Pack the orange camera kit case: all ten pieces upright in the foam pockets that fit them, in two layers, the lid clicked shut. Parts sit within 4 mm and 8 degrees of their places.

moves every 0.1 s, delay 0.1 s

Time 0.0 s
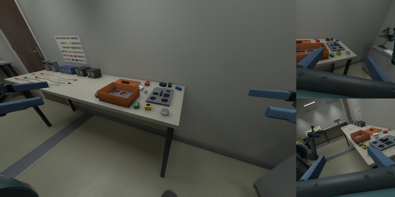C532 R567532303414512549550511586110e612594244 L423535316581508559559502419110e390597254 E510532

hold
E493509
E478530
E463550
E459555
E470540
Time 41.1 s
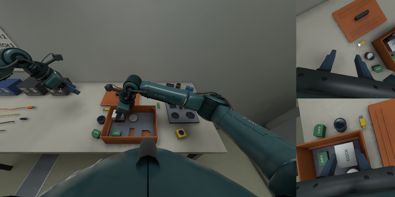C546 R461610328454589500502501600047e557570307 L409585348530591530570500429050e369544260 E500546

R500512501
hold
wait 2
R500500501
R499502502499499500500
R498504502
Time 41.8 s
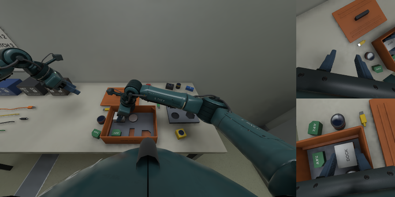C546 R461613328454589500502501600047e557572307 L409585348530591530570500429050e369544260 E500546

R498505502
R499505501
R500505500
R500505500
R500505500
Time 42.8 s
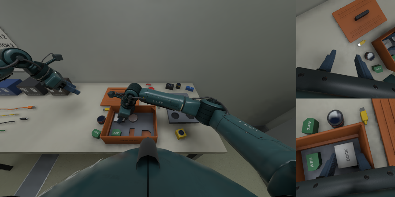C546 R460619329454589499501502600047e556574306 L409585348530591530570500429050e369544260 E500546

R500500500500500500514 L503502496497495500506
R500499500500500500504 L506504491495489499500
R501490500 L510506487493483499500
R501479502 L512509483491478499500
R502467500 L514510481490475499500
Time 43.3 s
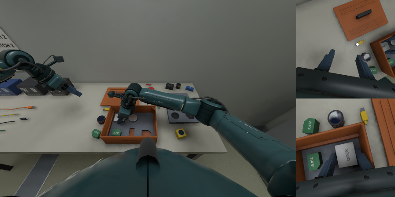C546 R460617329454589499501501600051e556573306 L411586345526592528580495441056e369544259 E500546

R506459499500501499500 L514510479490474499500
R519459499500505499500 L514510479491474499500
R535466499500508498500 L514510479492473500500
R548477499499511498500 L515509480492473501500
R555486499499513498500 L515510480493473501500e502499506
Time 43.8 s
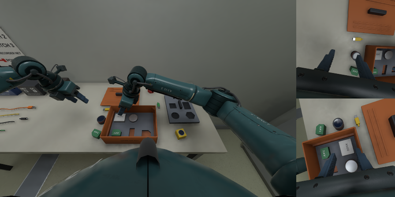C546 R472596329456590503510501599051e569563309 L420592332513597522599488493056e369545258 E500546

R558491499499514498500e549501487 L515510480494473501500
R560493499499515498500 L515509479494472501500
R559494498500515498500 L514510479494472501500
R559494498500514499500 L514510480496472502500
R559494499500514499500 L514509480497472503500
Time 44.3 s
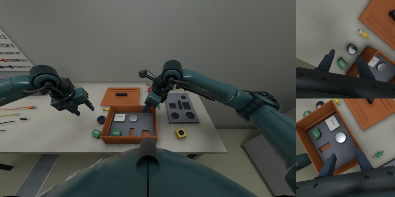C546 R504590328461591515537501593051e597562299 L427597321501599515589492545056e370546262 E500546

R559494499500514499500 L515509480497472503500
R559494499500514500500 L514510479497472503500
R558493498500514500500 L514511479498472503500
R552494498500513500500 L513510481499474504500
R544495499500511500500 L511510483500477504500
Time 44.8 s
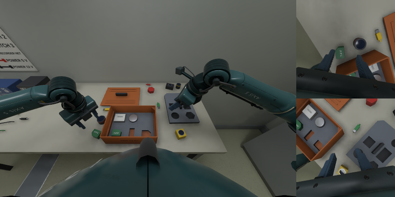C546 R536586327466591525560500580051e620556279 L435603310489599509554499584056e374552270 E500546

R533496499500508500500 L507511488500483503500
R523497500500506500500 L504511493500490502500
R512499500500503500500 L502507497
L500503499500499500500
hold
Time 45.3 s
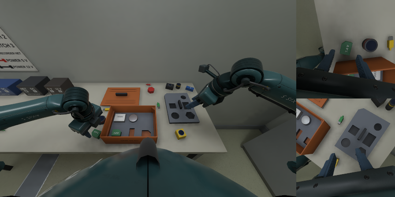C546 R549585327469590529569500572051e626553270 L438607305483598506535500594056e377555273 E500546

hold
L499507501
L497515502500501499500
L495521502
L495522501500501500500
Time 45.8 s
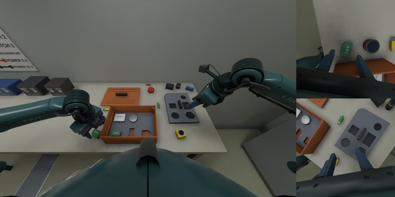C546 R549585327469590529569500573051e626553270 L437612305484599506535500594056e376557271 E500546

L496520501
L498515501
L499508501
hold
hold
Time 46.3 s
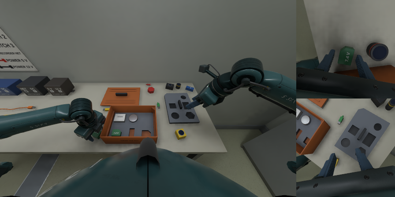C546 R549585327469590529569500573051e626553270 L436620306484599506536500593056e376559270 E500546

hold
L500499500500500500466
hold
L500500500
hold
hold
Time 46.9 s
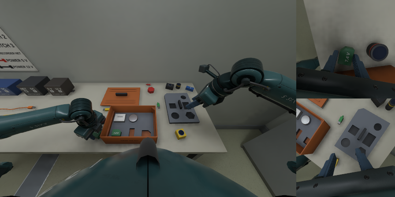C546 R549585327469590529569500573051e626553270 L436620306484599506536500593034e376559270 E500546

hold
L500494500
L500484500
L501472500e498487503
L501463500
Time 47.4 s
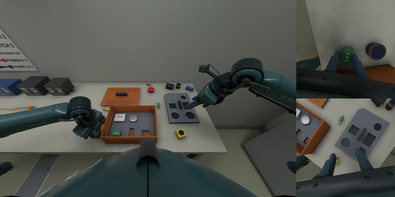C546 R549585327469590529569500573051e626553270 L436615306484599506536500593033e376556270 E500546

L501458500
L502456500
L506460501499507499500
L514470501497517498500
L520481500496524498500e510491518
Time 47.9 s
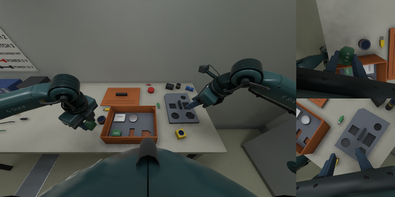C546 R549585327469590529569500573051e626553270 L438593306485599507543500590033e377550275 E500546

L523492501496528498500e511488519
L523499501496529498500
L522501501496528498500
L523502500497528498500
L523503500497528497500
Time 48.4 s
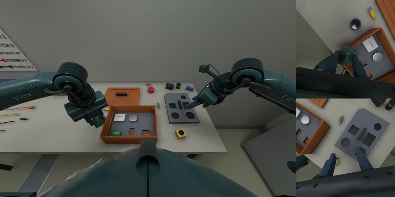C546 R549585327469591529569500573051e626553270 L450590306491599505583505556033e383547285 E500546

L523503500498528497500
L522503501498529497500
L522503501499529497500
L523502501499528497500
L523502500499528498500
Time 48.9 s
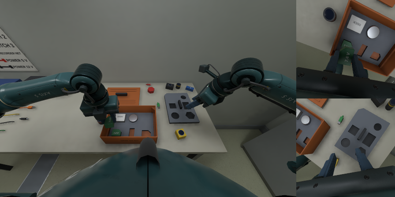C546 R549585327469591529569500573051e626553270 L462592306498600504600502504033e390550292 E500546

L522502500500529498500
L522502501500529497500e514500511
L522502501500528496500e514499510
L523502500501528497500
L523503500501528497500
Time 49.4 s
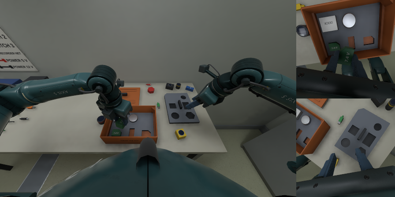C546 R549585327469591529569500573051e626553270 L475593307504600503587497451033e399551299 E500546

L522503501502529497500
L522502501502529496500
L523502500502528496500
L523502500502528497500
L522503500503529497500
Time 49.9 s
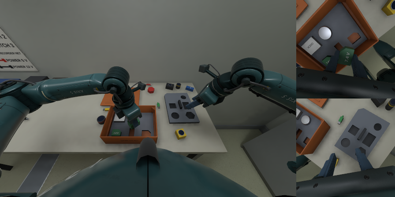C546 R549585327469591529569500573051e626553270 L488594307511599501548496413033e407553304 E500546

L522505501504528496500
L520512500504526496500
L516520499503522497500
L510525499502515498500
L503527499501507499500
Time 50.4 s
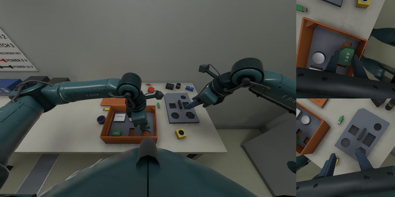C546 R549585327469590529569500573051e626553270 L498601306517599500502500400033e413557305 E500546

L500527498
L498524498
L498516499
L499507500
L500501500
